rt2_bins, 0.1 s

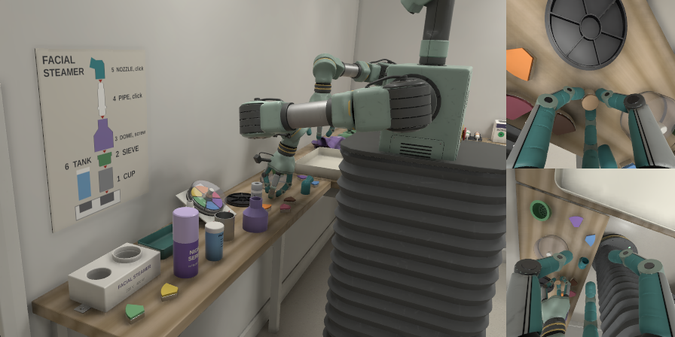R 404 -315 199, 0 0 -100, -98 19 0, 62, tips 0 -39 146, 34 19 146, -34 19 146. L 474 -84 26, 27 -2 -96, 93 -24 27, 21, tips 0 17 146, 17 -10 147, -17 -10 147. Base. Camera -87 1177 502, 43 -86 -28, -89 -46 4

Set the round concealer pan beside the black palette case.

0 128 128 128 128 128 128 145 128 128 128 128 128 128 128 128 128 128 128 127 130 129 128 243 128 128 128 128 128 128 128 128 128 128 128 128
